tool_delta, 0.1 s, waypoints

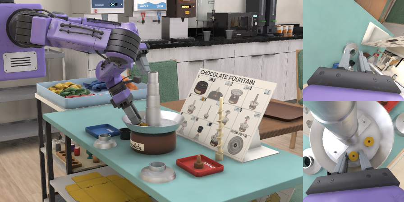R -58 427 1519, 50 87 -6, -12 0 -99, 36. L -30 308 1930, 36 84 -40, 57 -54 -62, 26. Base. Camera 537, 0 23 97, 100 0 0

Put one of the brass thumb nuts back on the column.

R500500500500500500482 L500500500500500501500 B500500500
